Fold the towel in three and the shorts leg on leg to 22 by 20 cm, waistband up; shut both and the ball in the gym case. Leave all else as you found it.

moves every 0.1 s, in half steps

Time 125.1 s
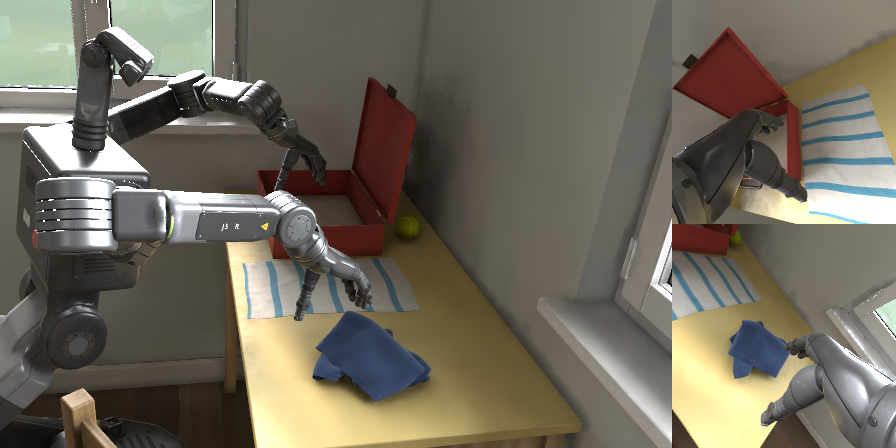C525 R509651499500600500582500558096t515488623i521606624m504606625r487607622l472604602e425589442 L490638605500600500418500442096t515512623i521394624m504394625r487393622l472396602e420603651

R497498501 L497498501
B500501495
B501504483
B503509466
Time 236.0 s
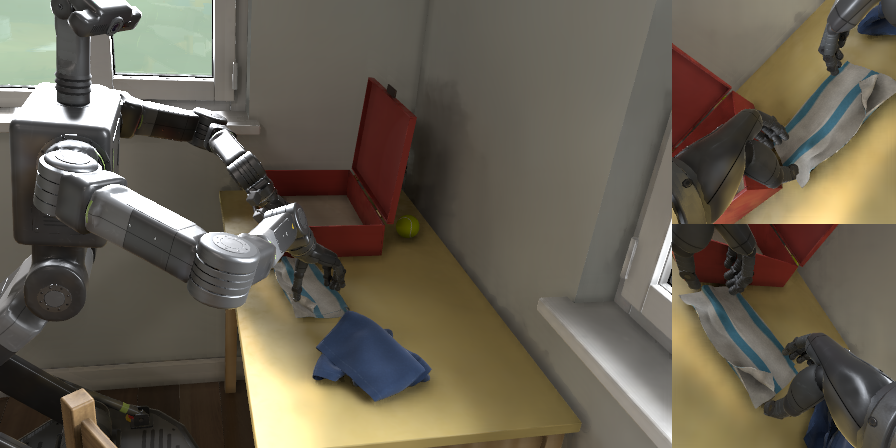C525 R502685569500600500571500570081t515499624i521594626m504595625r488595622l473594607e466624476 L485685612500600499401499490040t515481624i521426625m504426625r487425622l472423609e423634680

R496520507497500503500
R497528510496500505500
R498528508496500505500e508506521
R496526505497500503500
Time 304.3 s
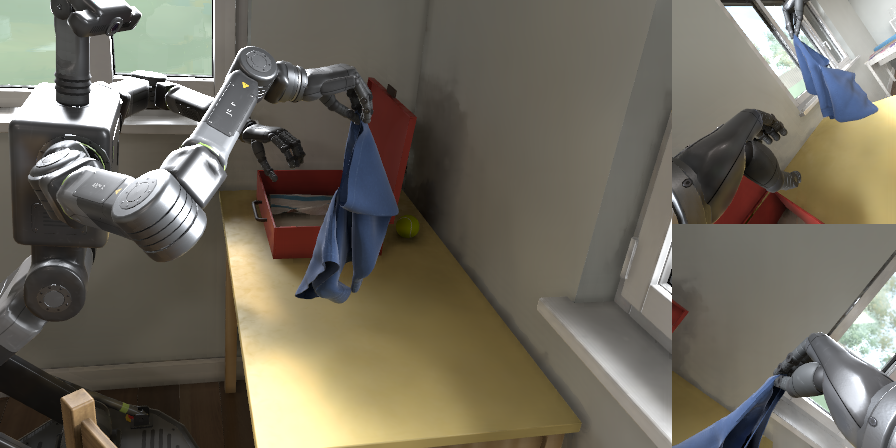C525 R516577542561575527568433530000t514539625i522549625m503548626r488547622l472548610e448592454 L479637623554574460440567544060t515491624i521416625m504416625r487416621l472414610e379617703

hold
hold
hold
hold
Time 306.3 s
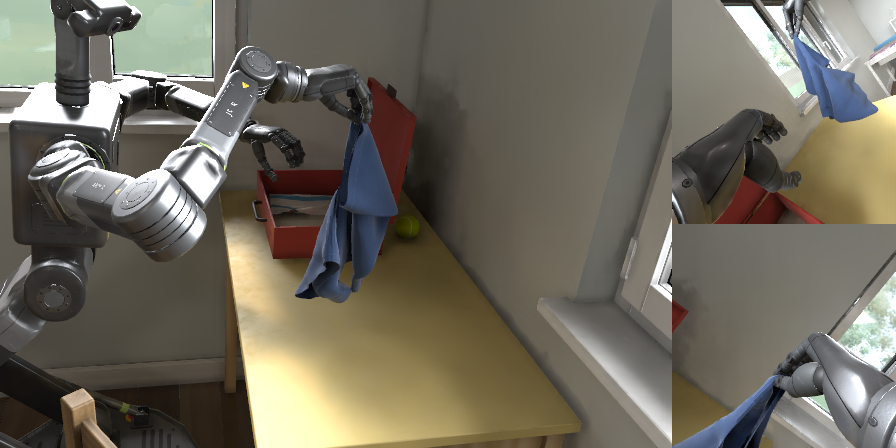C525 R516577542561575527568433530000t514539625i522549625m503548626r488547622l472548610e448592454 L479637623554574460440567544060t515491624i521416625m504416625r487416621l472414610e379617703

hold
hold
hold
hold
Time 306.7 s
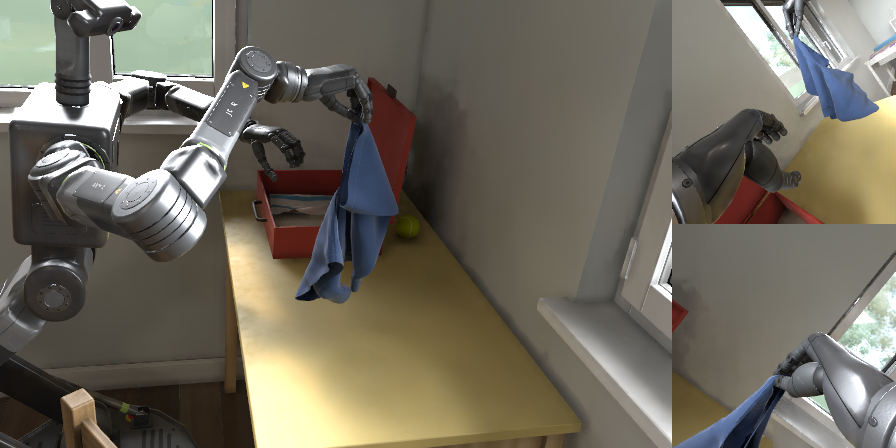C525 R516577542561575527568433530000t514539625i522549625m503548626r488547622l472548610e448592454 L479637623554574460440567544060t515491624i521416625m504416625r487416621l472414610e379617703

hold
hold
hold
hold
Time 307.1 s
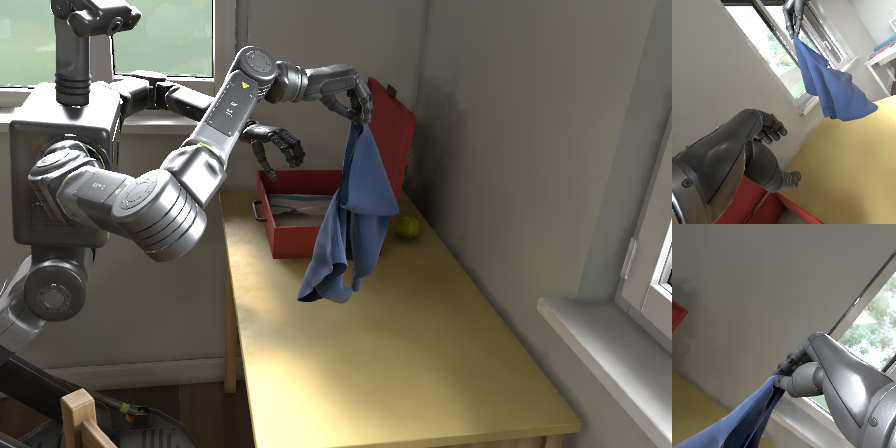C525 R516577542561575527568433530000t514539625i522549625m503548626r488547622l472548610e448592454 L479637623554574460440567544060t515491624i521416625m504416625r487416621l472414610e379617703

hold
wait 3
R497496501500502500500 L499500496504500501500l500499500
L499502489506500500500m500499500r500499500
R499496504501504498500 L500502485508500501500
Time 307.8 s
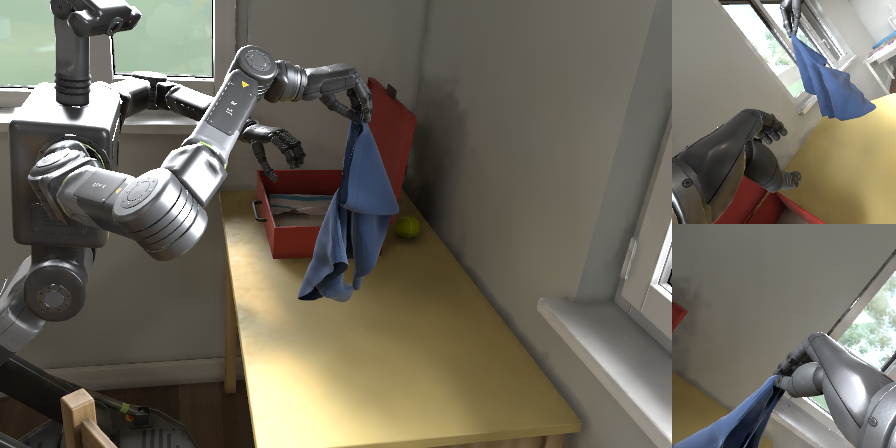C525 R516577543561575527569433530000t514539625i522549625m503548626r488547622l472548610e449592454 L479637622554575462440566545060t515491624i521416625m504416625r487415621l472413610e380617703

R499496502 L499502485510500501500t500501500i500499500
R499496504500506500500 L499500483513500500500
R499494504500506500500 L498502479515502500500m501499500r500499500l500499500
R498492506500506500500 L499504477516502501500i500499500
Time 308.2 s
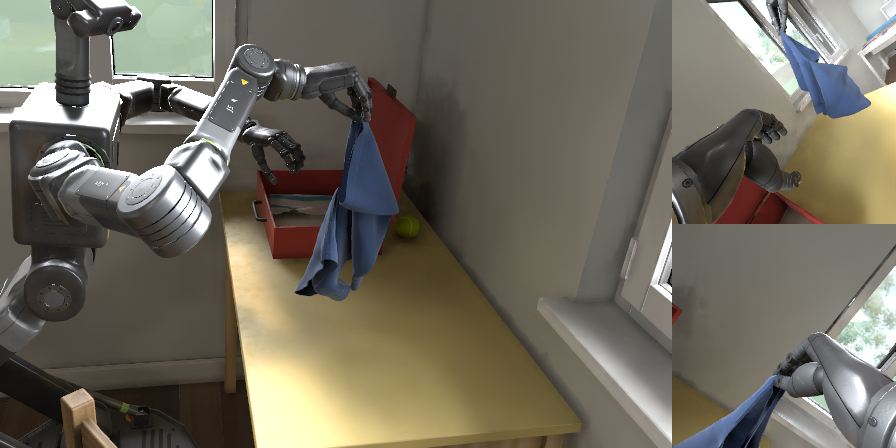C525 R517576543562574525569433527000t514539625i522549625m503548626r488547622l472548610e450591455 L479639619553578468440562551062t515492624i521415625m504415625r487415621l472412610e384619703

R500494506498506499500 L499504477516500501500t500501500i500499500m500499500r500498500
R500494506500508500500 L500504475519500500500i500499500m500499500
R500494506500508500500 L500506473521502498500t500502500i500499500m500499500l501499500
R498492506500508500500 L499506470522502497500t500501500i500499500m500499500
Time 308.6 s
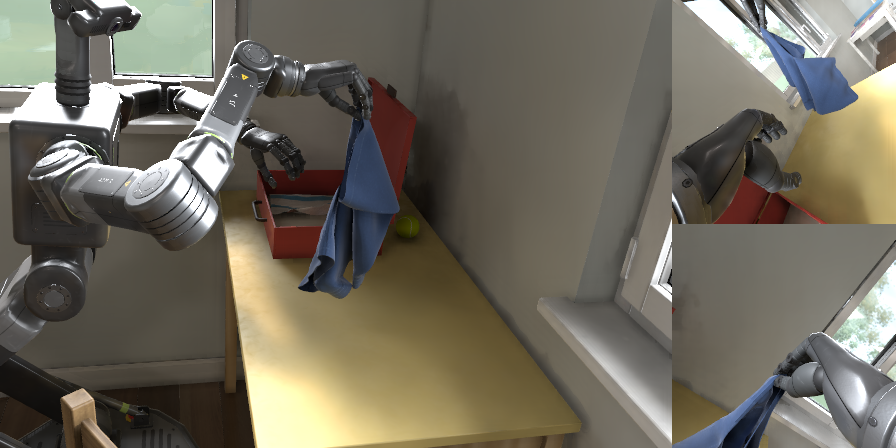C525 R517576544563574522571433524000t514539625i522549625m503548626r488547622l472548610e452589458 L480640615553582478440554559064t515493624i521414625m504414625r487413621l472411609e391620701

R499492508501508498500 L498508468524504497500t500501500i500498500m500498500r500499500l500498499
R500490506501510498500 L498508466524504497500
R499492508500510500500 L498508466527504496500t500502500r500499500
R499492508500510500500 L498508466525504493500
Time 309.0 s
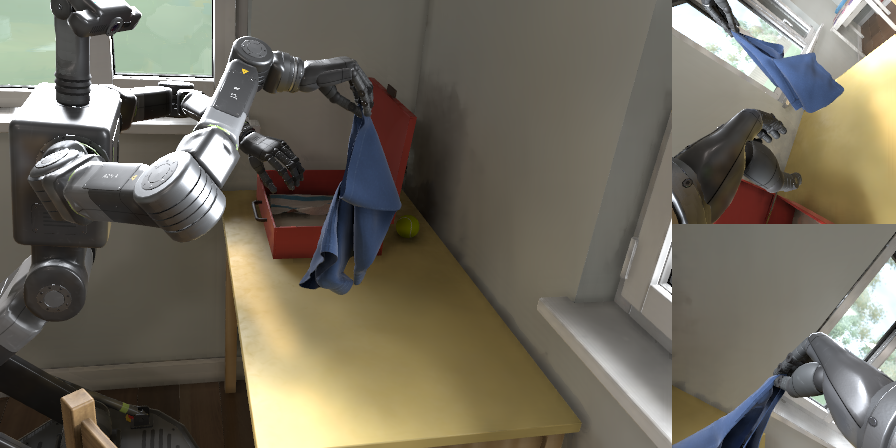C525 R518575546565574518572433519000t514539625i522549625m503548626r488547622l472548610e454587461 L480642609554583491443545569067t515494624i521412625m504412625r487412621l473413610e401621698

R499492508500510500500 L498508466526506491500i500499500m500499500r500499500l499496499
R499492508498510499500 L498510466525506493500
R498492508498510499500 L498510466525506493500r500499500
R498492508500508500500 L498510468526506491500
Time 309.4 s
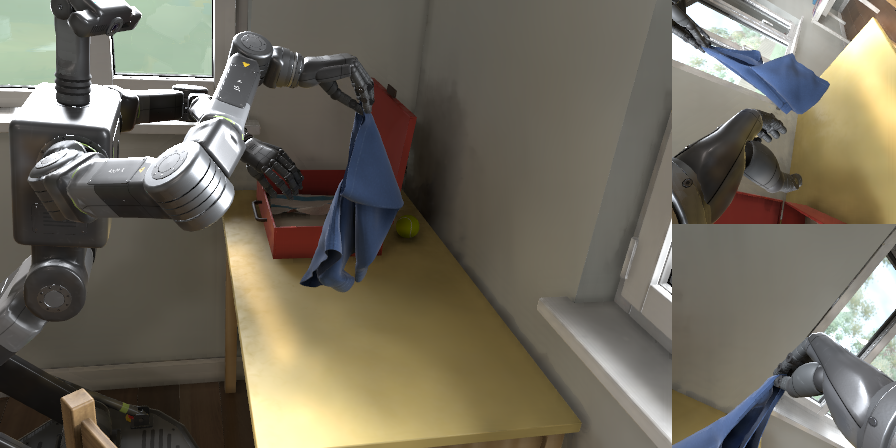C525 R518574547566574513573433515000t514539625i522549625m503549626r488547622l472548610e456585465 L480644602558581503448535578068t515495624i521411625m504411625r487411621l472409609e411621693

R499490508501508498500 L496510467526506490500
R499490508501508498500 L495510469525508489500
R498492508500510500500 L495510469524508491500e540494473
R497492510500510500500 L496510472523508488500e538494472
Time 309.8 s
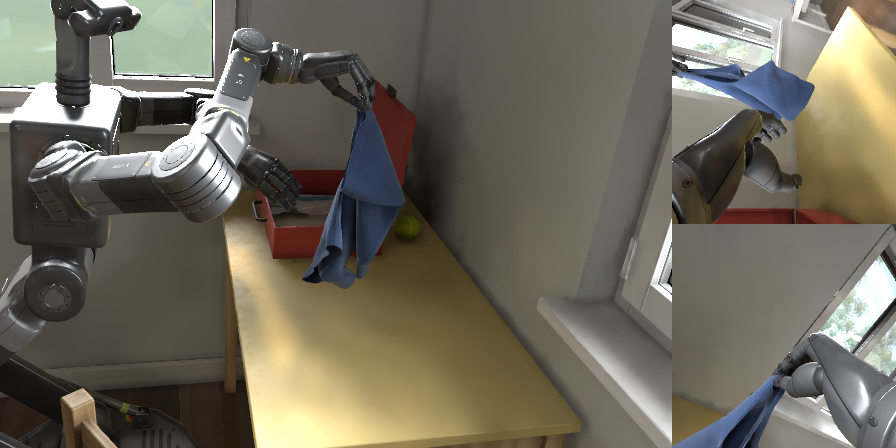C525 R518573549567574509573433510000t514539625i522549625m503549626r488547622l472548610e458583468 L480647596564575514454524586069t515495624i521411625m504411625r487411621l472409609e420622687

R499492510500508500500 L496510472523508488500
R499494508500508500500 L496512473523508488500
R500492506500508500500 L498508472523510488500
R499492508500508500500 L496510472521510488500
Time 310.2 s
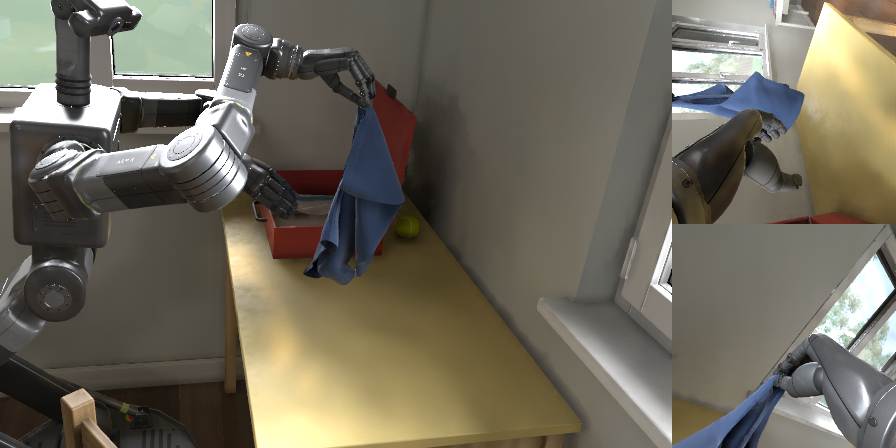C525 R519572550567574506574433506000t514539625i522549625m503549626r488547622l472548610e460581472 L480649592570568520460515590069t515495624i521411625m504411625r487411621l472409609e427621681

R499492508500508500500 L494512473521510486500
R498492508500508500500 L495512475521510486500
R498492508500508500500 L495512475521512486500
R499492508501508498500 L497512476519512485500
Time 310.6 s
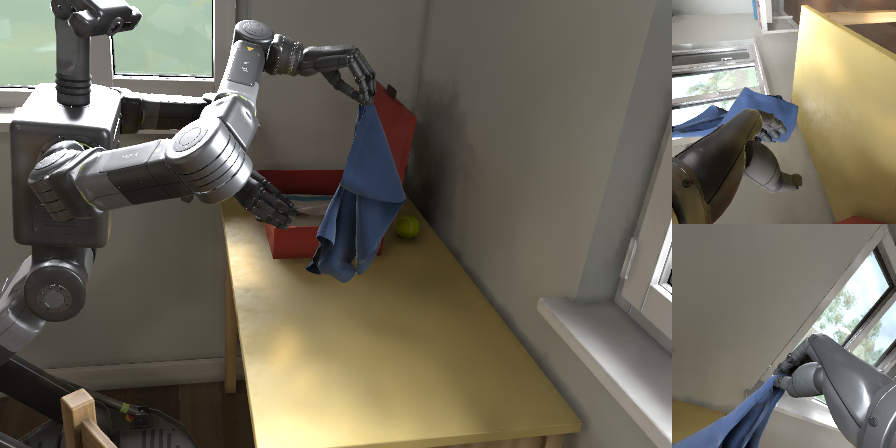C525 R519571551567574502574433502000t514539625i522549625m503549626r488547622l472548610e461579476 L480651586579556525468503595069t515495624i521411625m504411625r487411621l472409609e432622675

R499492508501508498500 L496512473519512485500
R499492508500508500500 L495512475519512485500
R499492508500508500500 L495510475519512485500
R499492508500508500500 L495512477518512485500
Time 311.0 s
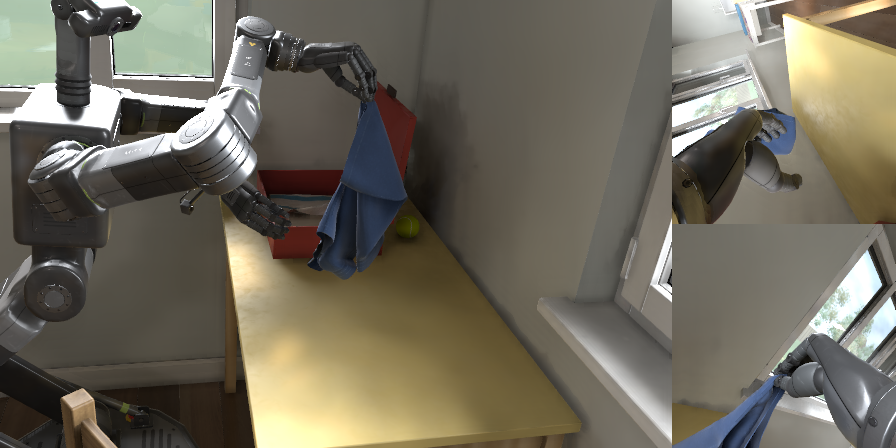C525 R520570553567574498574433498000t514539625i522549625m503549626r488547622l472548610e462577480 L480653581586544525476493597069t515495624i521411625m504411625r487411621l472409609e436624670

R498492508498508499500 L495512477518512485500
R498492508498508499500 L496512480518514485500
R499492508500508500500 L497510478518514485500
R499492508500508500500e500486515 L496512480516514484500e511498485
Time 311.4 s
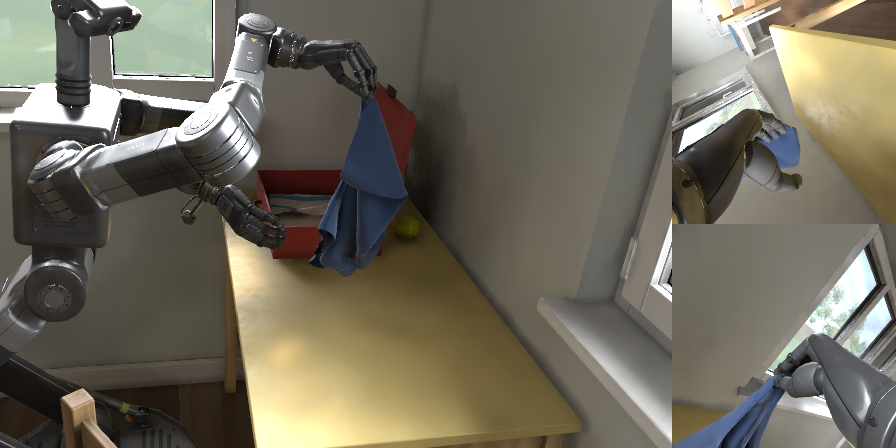C525 R520569554567574494574433494000t514539625i522549625m503549626r488547622l472548610e463575483 L479656576592532521483483597069t515495624i521411625m504411625r487411621l472409609e438625666

R498492508500506500500 L496512480515514486500
R498494506500506500500 L497510484512512487500
R498494506500506500500 L497508484512510487500
R498494506501506498500 L496508486512510489500
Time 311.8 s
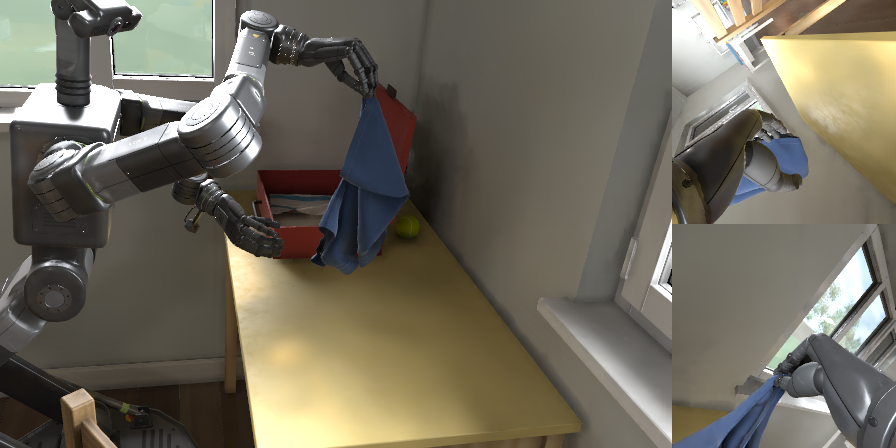C525 R521568555566574491574433491000t514539625i522549625m503549626r488547622l472548610e463573486 L479658572596521516490475596069t515495624i521411625m504411625r487411621l472409609e440625663

R498494506 L495508488510510488500
R498494506500504500500 L497506489509510490500
R498494506500504500500 L495506488507510492500
R496494505500504500500 L497504491507508492500
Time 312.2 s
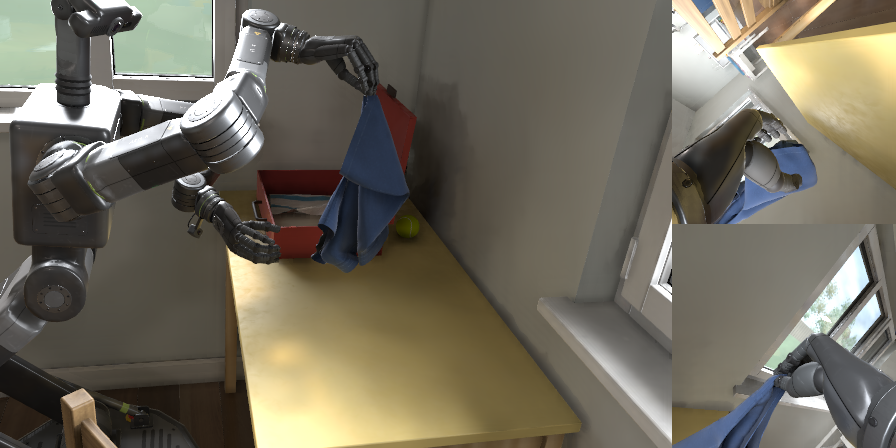C525 R521568556566574489573433489000t514539625i522549625m503549626r488547622l472548610e463572489 L479659569599513510494469595069t515495624i521411625m504411625r487411621l472409609e441625661

R497496503 L496504492506506494500
R497496501500502500500 L497504495506506494500
R497496501500502500500 L497502495504504495500
hold
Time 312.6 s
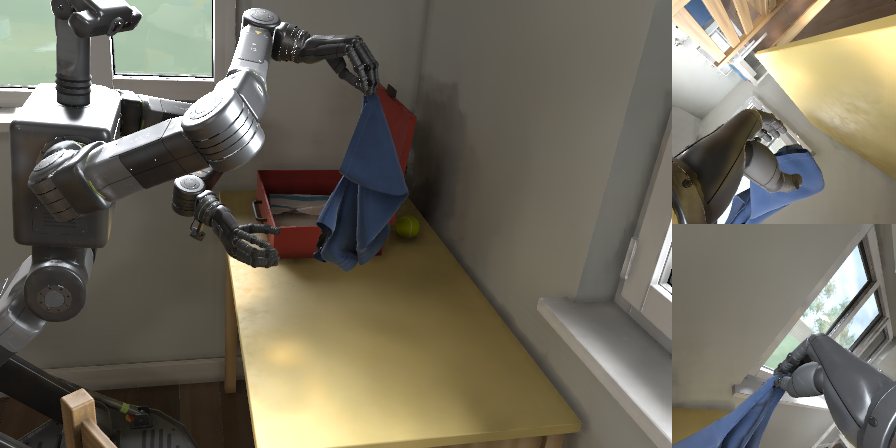C525 R521567556566574488573433487000t514539625i522549625m503549626r488547622l472548610e464572490 L479660568599509507496466594069t515495624i521411625m504411625r487411621l472409609e441626661

L498498499501502498500
R497496501
hold
hold
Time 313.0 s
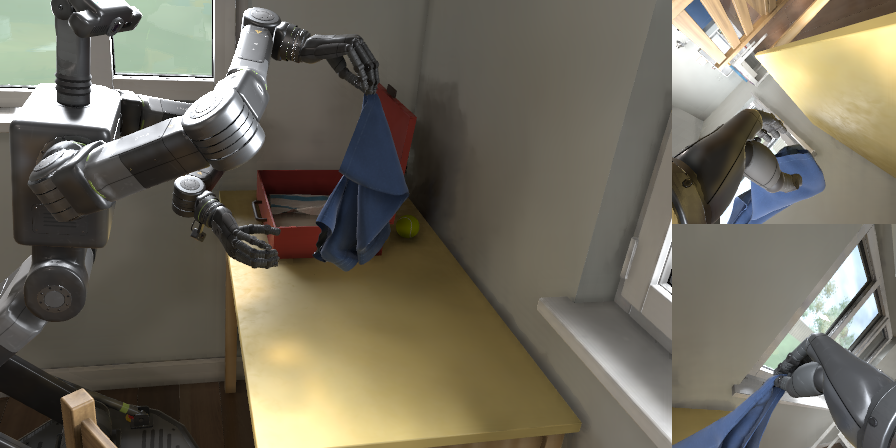C525 R521567556566574488573433487000t514539625i522549625m503549626r488547622l472548610e464572490 L479660568600508506497466594069t515495624i521411625m504411625r487411621l472409609e441626661

hold
hold
R495496503 L496498501
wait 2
R496496501 L497498501
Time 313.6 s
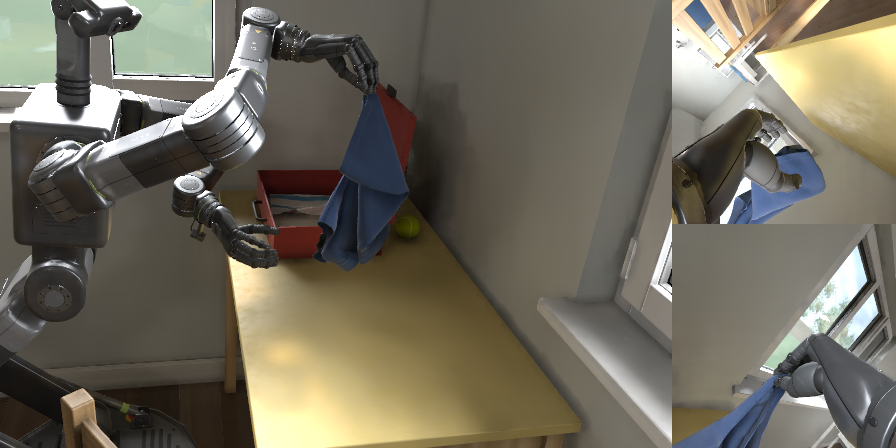C525 R521567556566574488573433487000t514539625i522549625m503549626r488547622l472548610e464572490 L479660568599508506497466594069t515495624i521411625m504411625r487411621l472409609e441626661

hold
hold
hold
hold
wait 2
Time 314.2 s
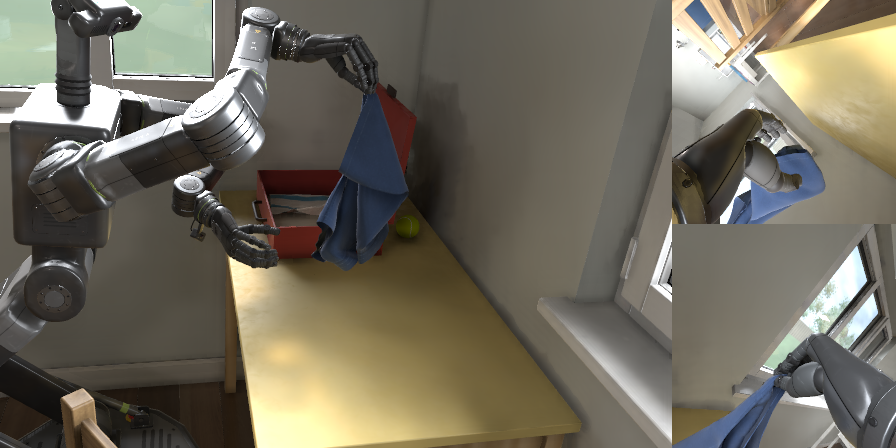C525 R521567556566574488573433487000t514539625i522549625m503549626r488547622l472548610e464572490 L479660568599508506497466594069t515495624i521411625m504411625r487411621l472409609e441626661

hold
hold
hold
L505498497500498500500
L513498494501496498500
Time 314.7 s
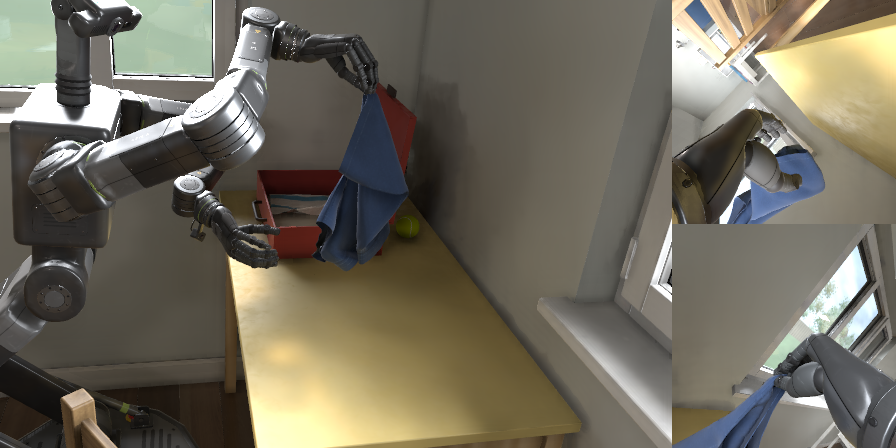C525 R521567556566574488573433487000t514539625i522549625m503549626r488547622l472548610e464572490 L479660568599508506497466594069t515495624i521411625m504411625r487411621l472409609e441626661

L521496488499496496500
L528496486499496496500
L532496485499496496500e511496478
L536496486501496496500
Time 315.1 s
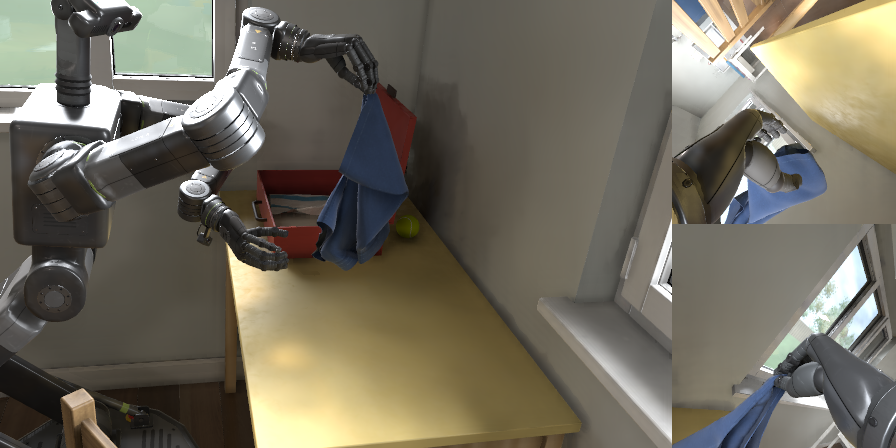C525 R521567556566574488573433487000t514539625i522549625m503549626r488547622l472548610e464572490 L484660566599506509493466594069t515495624i521411625m504411625r487411621l472409609e443626657

L538496491501496496500
L539496496499496496500
L538498500499496496500
L538496500
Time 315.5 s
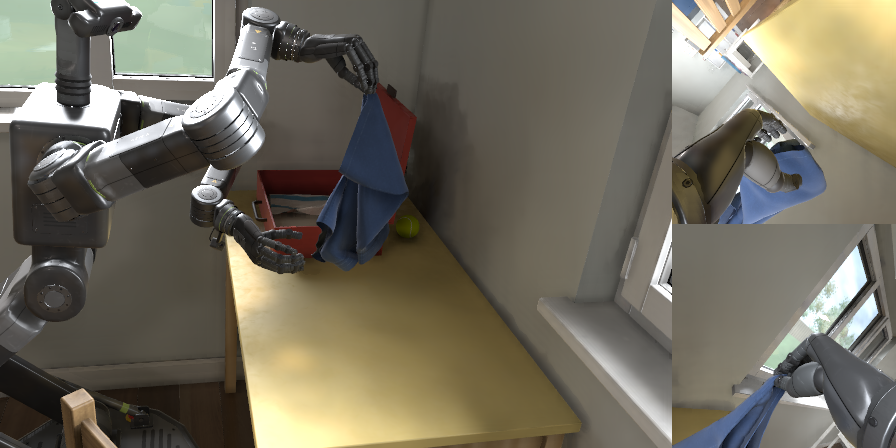C525 R521567556566574488573433487000t514539625i522549625m503549626r488547622l472548610e464572490 L493660564599503512489466593069t515495624i521411625m504411625r487411621l472409609e444626654

L539496502501498496500
L539496504e504490495
L536498505e503490497
L534496505499500497500e503492499
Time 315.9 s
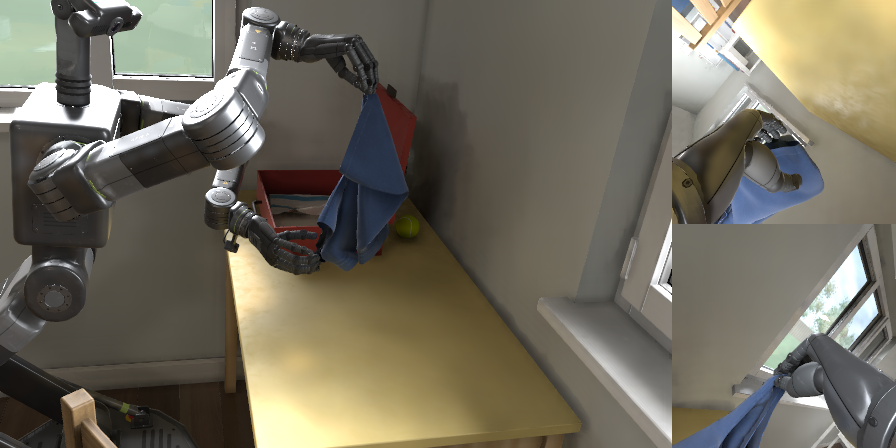C525 R521567556566574488573433487000t514539625i522549625m503549626r488547622l472548610e464572490 L501659564599501514488465593069t515495624i521411625m504411625r487411621l472409609e445624653

L528496505
L519496506
L509498505
hold
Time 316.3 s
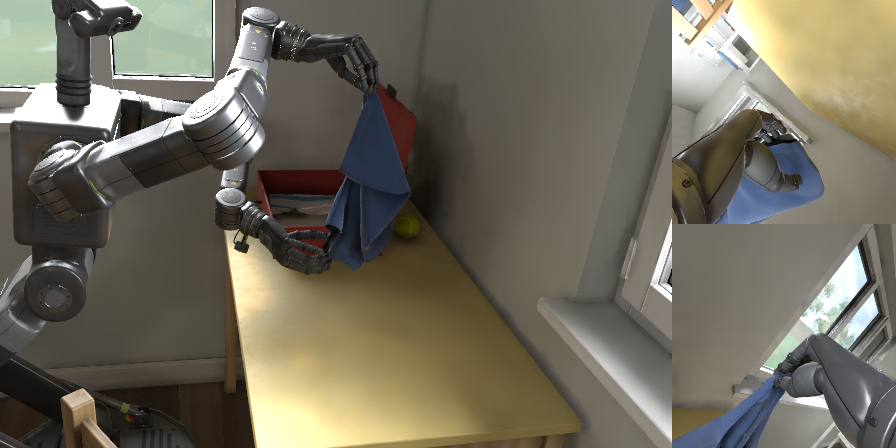C525 R521567556566574488573433487000t514539625i522549625m503549626r488547622l472548610e464572490 L506659565599500514487466593069t515495624i521411625m504411625r487411621l472409609e445624653

hold
hold
hold
hold
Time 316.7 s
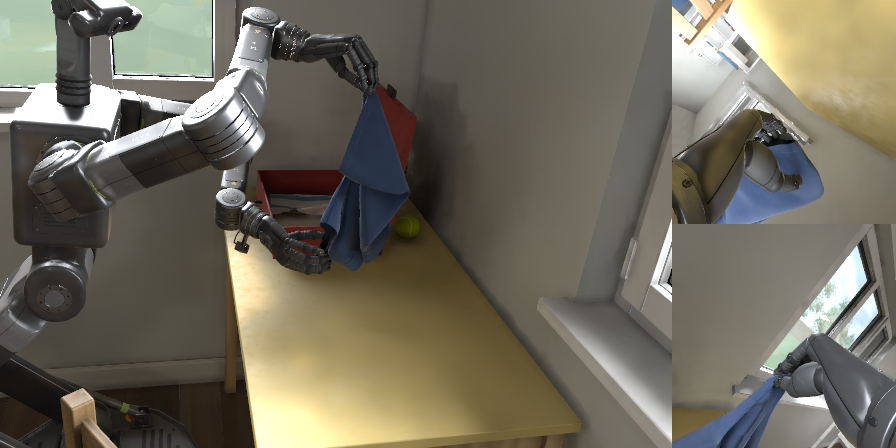C525 R521567556566574488573433487000t514539625i522549625m503549626r488547622l472548610e464572490 L506659565599500513487466593069t515495624i521411625m504411625r487411621l472409609e445624653

hold
hold
hold
hold
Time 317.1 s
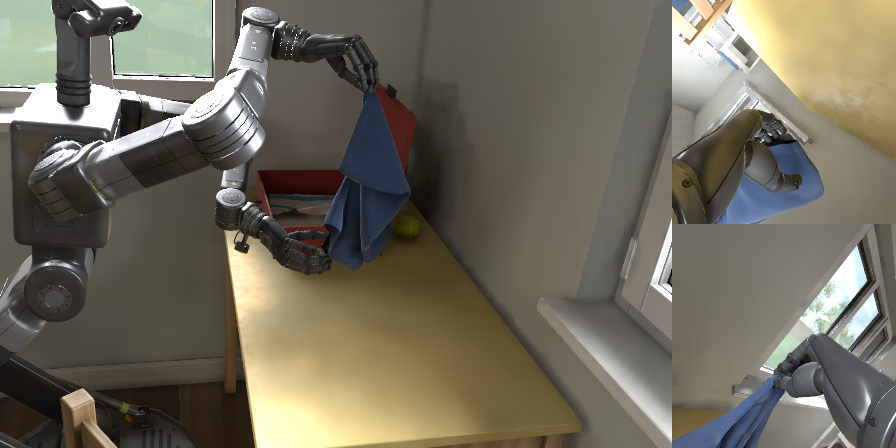C525 R521567556566574488573433487000t514539625i522549625m503549626r488547622l472548610e464572490 L506659565599500513487466593069t515495624i521411625m504411625r487411621l472409609e445624653

hold
hold
L501496496
L503498490
L506498489
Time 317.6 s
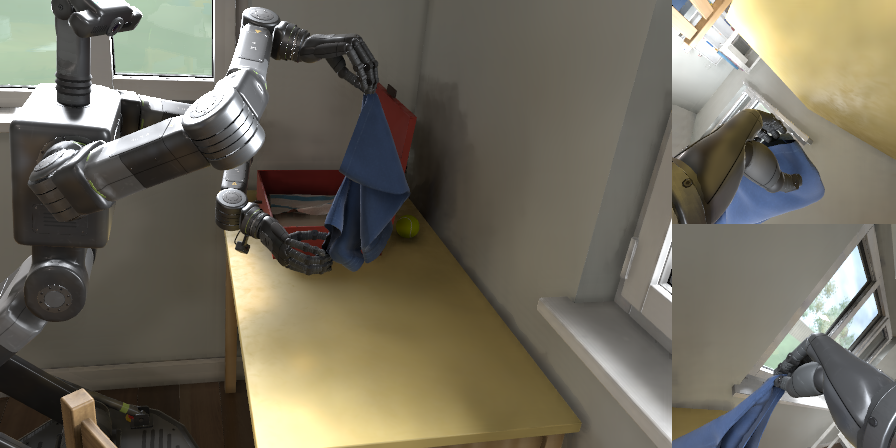C525 R521567556566574488573433487000t514539625i522549625m503549626r488547622l472548610e464572490 L506659564599500514487466593069t515495624i521411625m504411625r487411621l472409609e446624653

L507498490
L512498495
L513498500
L511498504
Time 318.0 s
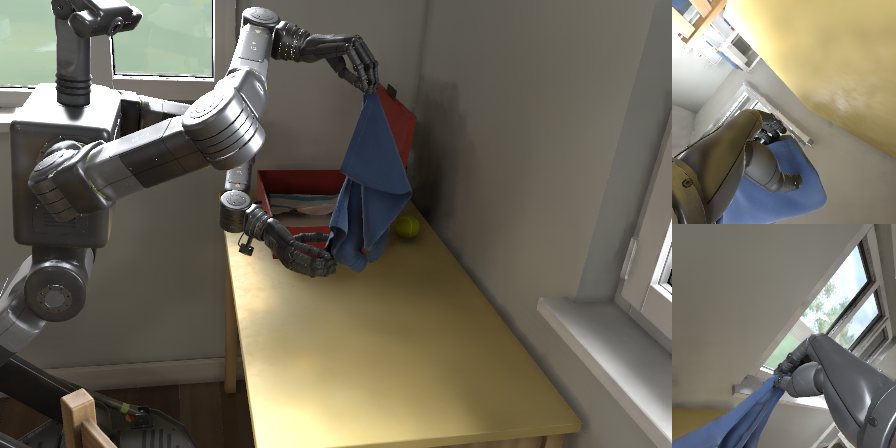C525 R521567556566574488573433487000t514539625i522549625m503549626r488547622l472548610e464572490 L509659563599500514487466593069t515495624i521411625m504411625r487411621l472409609e446624651

L511496504
hold
hold
hold
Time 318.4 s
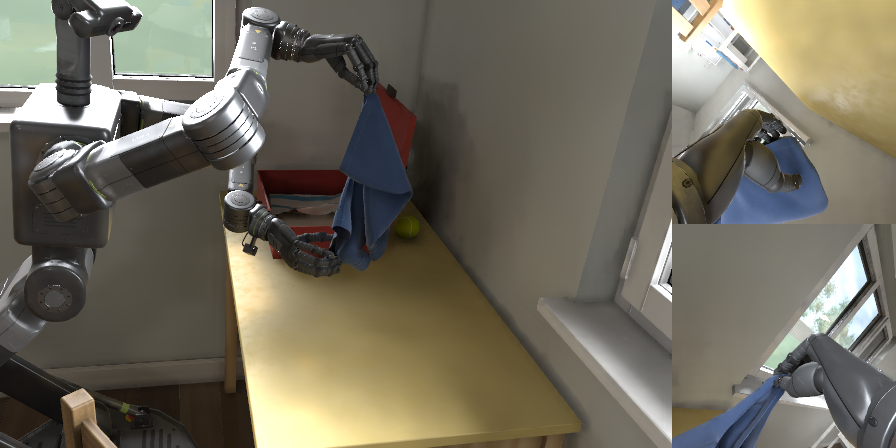C525 R521567556566574488573433487000t514539625i522549625m503549626r488547622l472548610e464572490 L510659563599500513487466593069t515495624i521411625m504411625r487411621l472409609e446624651

Lt500494500i500505500m500505500r500506500l500505501
hold
Li500505500m500505500r500506500l500504500
Lt500495500i500505500m500505500r500505500l500504500
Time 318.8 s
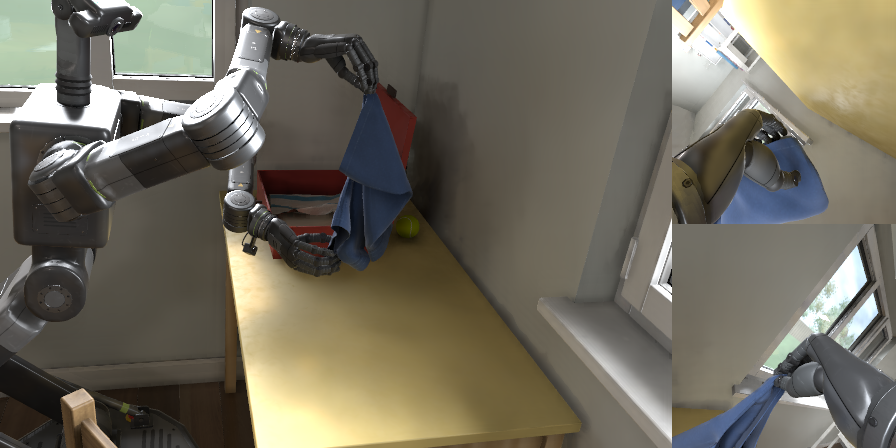C525 R521567556566574488573433487000t514539625i522549625m503549626r488547622l472548610e464572490 L510659563599500513487466593058t515490624i521416625m504416625r487417621l472414610e446624651

Li500505500m500505500r500505500
Lt500496500i500505500m500505500r500505500l500504500
L497498501t500496500i500505500m500505500r500505500l500503500
Lt500496500i500505500m500505500r500505500l500503500
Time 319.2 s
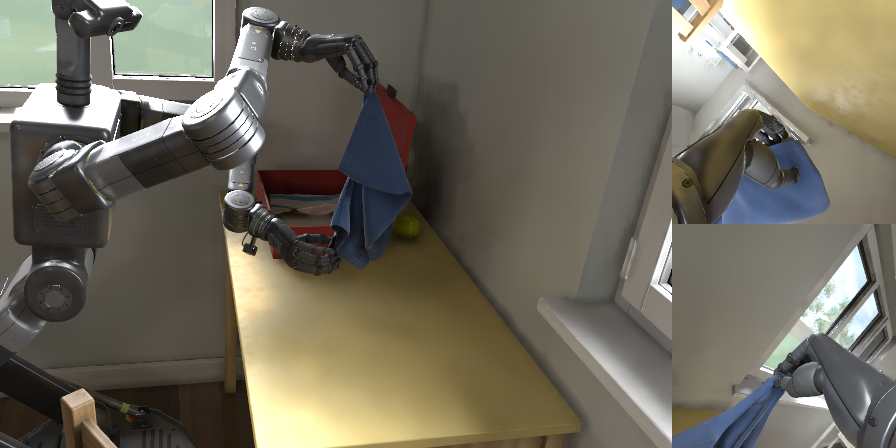C525 R521567556566574488573433487000t514539625i522549625m503549626r488547622l472548610e464572490 L510659563599500513487466593047t515485624i521423625m504422625r487423621l472419610e446624651

Lt500496500i500505500m500505500r500505500l500503500
Lt500496500i500505500m500505500r500505500l500503500
Lt500496500i500505500m500505500r500504500l500504500
Lt500496500i500505500m500505500r500504500
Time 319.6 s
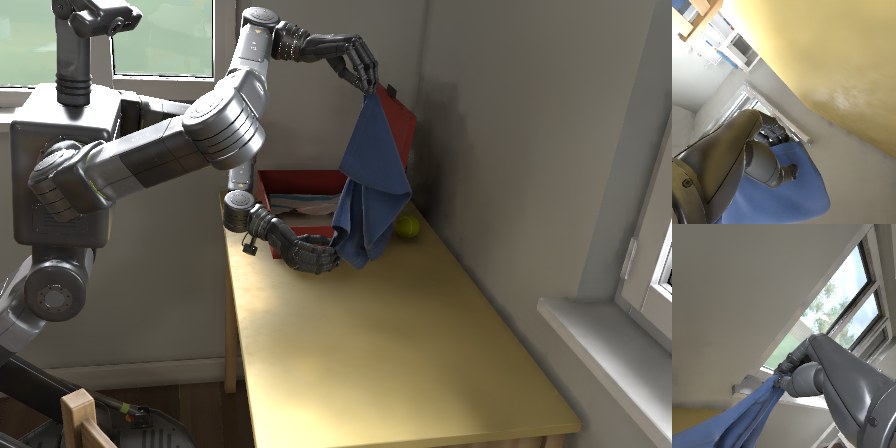C525 R521567556566574488573433487000t514539625i522549625m503549626r488547622l472548610e464572490 L510659563599500513487466593036t515480624i521429625m504429625r487429621l472423610e446624651

Lt500496500i500505500m500505500r500504500l500504500
Lt500496500i500505500m500505500r500504500l500504500
Lt500496500i500505500m500505500r500504500l500504500
Lt500496500i500505500m500505500r500504500l500505500
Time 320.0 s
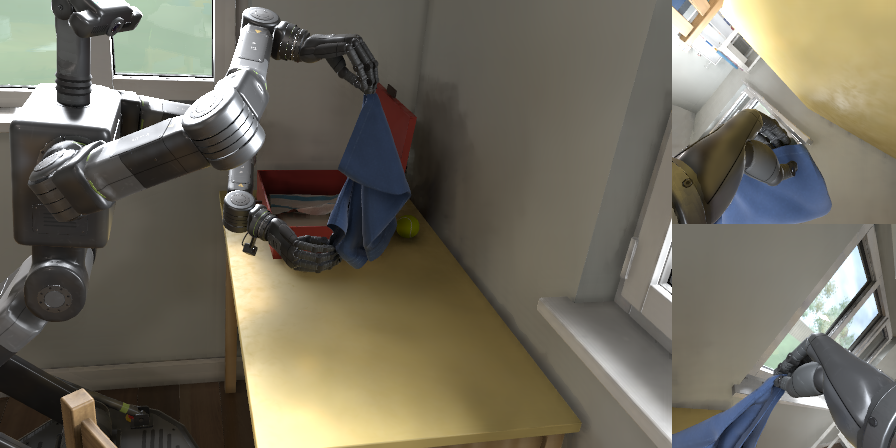C525 R521567556566574488573433487000t514539625i522549625m503549626r488547622l472548610e464572490 L510659563599500513487466593025t515475624i521435625m504435625r487434621l472428610e446624651

Lt500495500i500505500m500505500r500504500l500505500
Lt500495500i500506500m500505500r500504500l500506500
Lt500495500i500506500m500505500r500504500l501506500
Lt500495500i500506500m500505500r500504500l501506500
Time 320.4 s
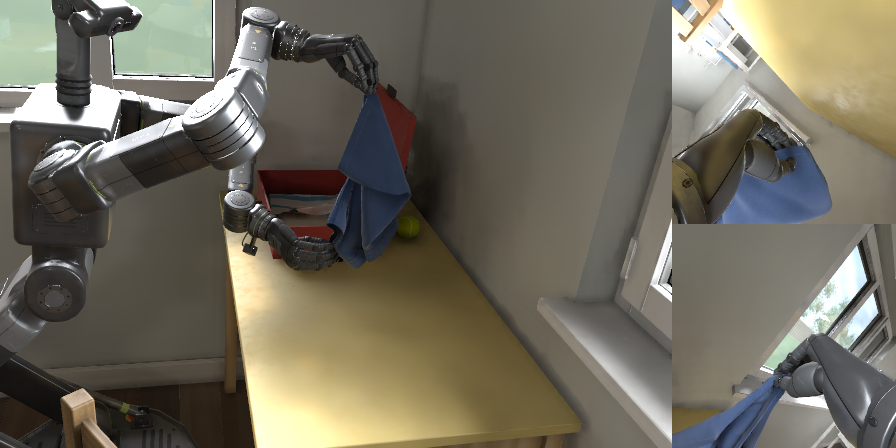C525 R521567556566574488573433487000t514539625i522549625m503549626r488547622l472548610e464572490 L510659563599500513487466593014t515470624i521441626m504441625r487438621l472434610e446624651

Lt500495500i500506500m500505500r500505500l500506500
Lt500495500i500506500m500505500r500505500l500506500
Lt500495500i500506499m500506500r500505500l500506500
Lt500495500i500506499m500506500r500505500l500506500
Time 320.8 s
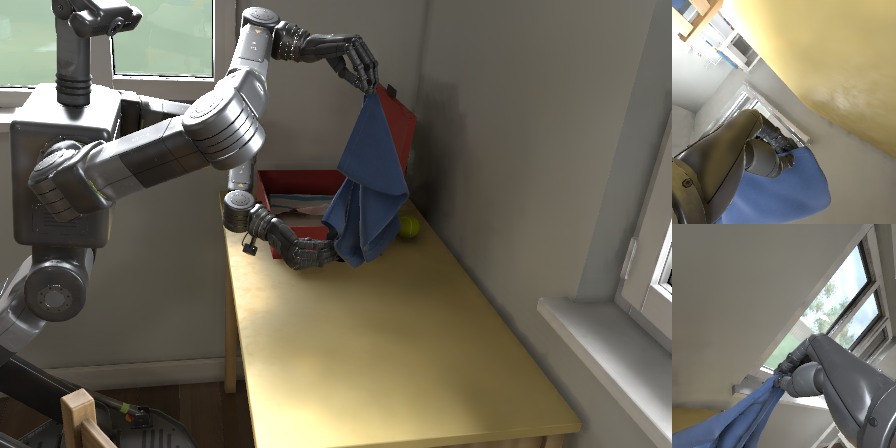C525 R521567556566574488573433487000t514539625i522549625m503549626r488547622l472548610e464572490 L510659563599500513487466593000t515464625i521449626m504448626r487445621l472443610e446624651

Lt500495500m500506500r500505500l500506499
Lt500493500r500505500l500506499
Lt500494499m500501499r500505500
Lt501485495i499508497m500504497
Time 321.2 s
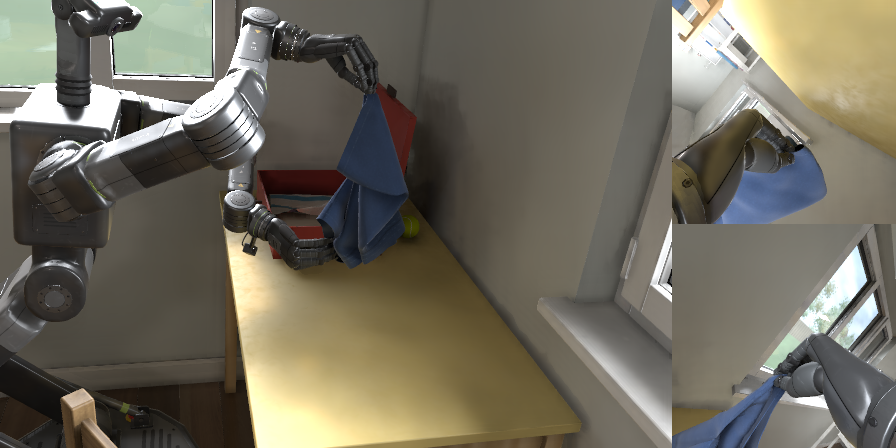C525 R521567556566574488573433487000t514539625i522549625m503549626r488547622l472548610e464572490 L510659563599500513487466593000t515463626i522451625m504452626r487451622l472450609e446624651

Lt502476490i498513494m500507496
Lt503470487i497516493m501508496
hold
hold
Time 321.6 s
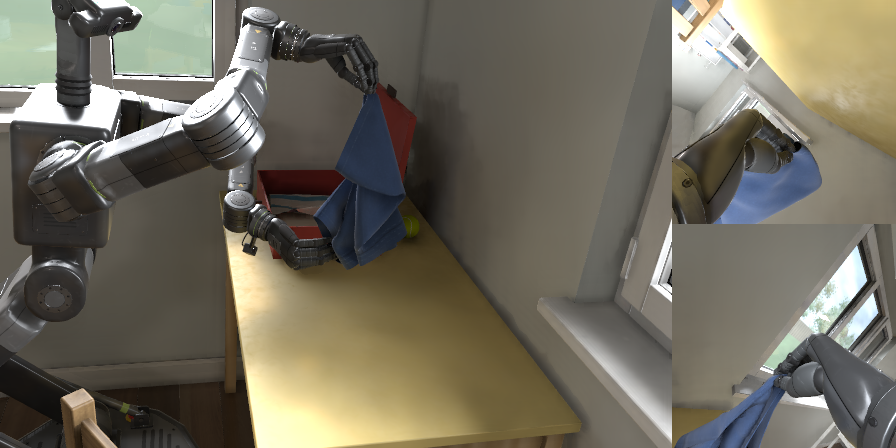C525 R521567556566574488573433487000t514539625i522549625m503549626r488547622l472548610e464572490 L510659563599500513487466593000t515460625i523452625m505452626r487453622l472451609e446624651

hold
hold
hold
hold
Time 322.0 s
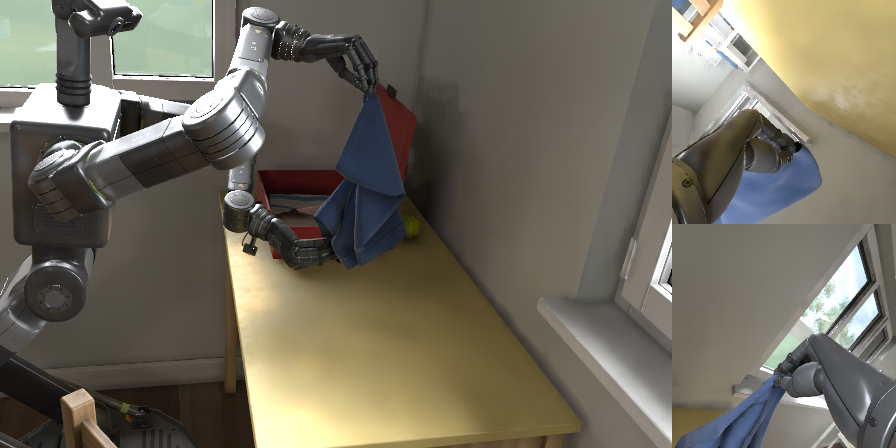C525 R521567556566574488573433487000t514539625i522549625m503549626r488547622l472548610e464572490 L510659563599500514487466593000t515460625i524452625m505452626r487453622l472451609e446624651

hold
hold
hold
hold
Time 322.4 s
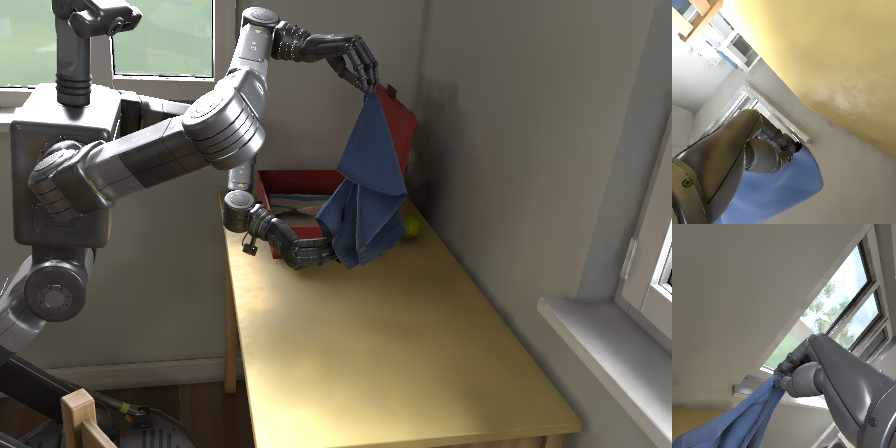C525 R521567556566574488573433487000t514539625i522549625m503549626r488547622l472548610e464572490 L510659563599500514487466593000t515460625i524452625m505452626r487453622l472451609e446624651

hold
hold
hold
hold
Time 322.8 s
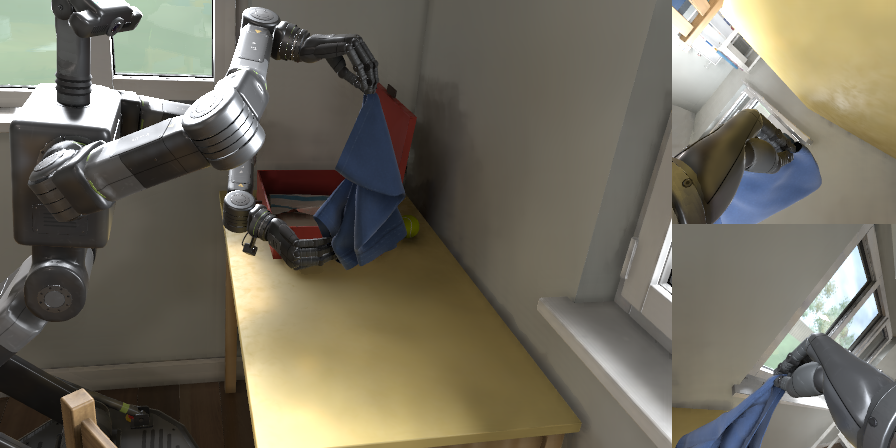C525 R521567556566574488573433487000t514539625i522549625m503549626r488547622l472548610e464572490 L510659563599500513487466593000t515460625i524452625m505452626r487453622l472451609e446624651

hold
hold
hold
hold
